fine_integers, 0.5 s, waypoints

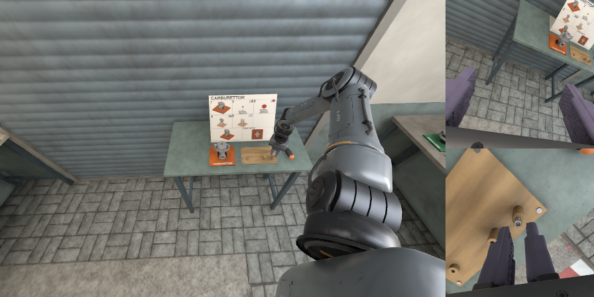R 157 -721 77, 0 0 -100, -99 13 0, 17. L 546 244 499, 24 -82 -53, -85 -44 30, 94. Base. Head -65 52. Camera 191 -68 862, 26 -56 -79, -91 -42 0
15704,-72075,7706,-20663,23645,-12,1695,54634,24389,49860,20159,-10124,8560,9400,0,0,0,-11398,9080

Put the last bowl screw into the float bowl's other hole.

15704,-72075,5906,-20671,23642,-12,1695,54604,24422,49852,20158,-10127,8561,9400,10,7,4,-11378,9082
